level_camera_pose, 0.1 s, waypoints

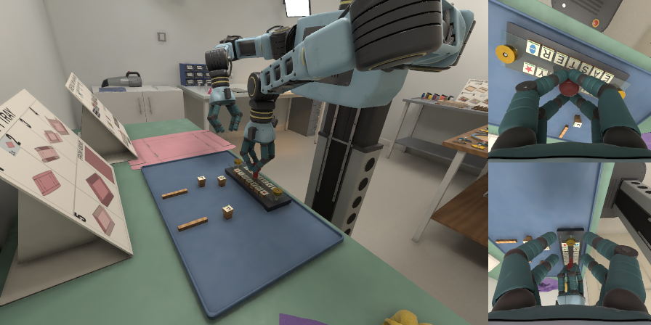R -49 231 736, 18 94 -29, 86 0 52, 35, tips 19 -25 131, 19 26 131, -19 25 131, -19 -25 131. L 53 290 578, 0 100 0, 81 0 -58, 0, tips 20 4 130, 19 -9 130, -19 -6 131, -19 6 131. Base. Camera 374, 2 44 90, 100 -6 0
R488558434518594471586500552035t500500500i500500500m500500500r500500500 L513572394500600500581500442000t500500500i500500500m500500500r500500500 B500500500

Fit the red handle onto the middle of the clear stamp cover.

R488558434517594471586500552034t499500500m500499500 L513573395500600500579500439000t499495498i500511495m500511495r500486493
